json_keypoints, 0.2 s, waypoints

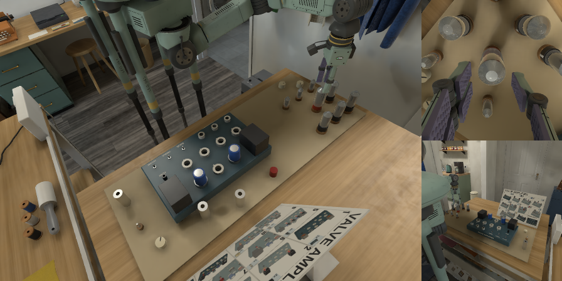R 718 233 138, -1 0 -100, 60 -80 -1, 47. Base. Camera 925 -458 655, -50 38 -77, 71 70 -12
{"arm": {"points": [718.3, 232.8, 257.8, 697.2, 260.0, 138.0, 737.9, 206.2, 137.6]}, "base": [0.0, 0.0, 0.000]}

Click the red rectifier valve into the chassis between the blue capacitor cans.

{"arm": {"points": [718.9, 233.4, 228.6, 698.4, 259.5, 108.6, 739.5, 207.3, 108.6]}}
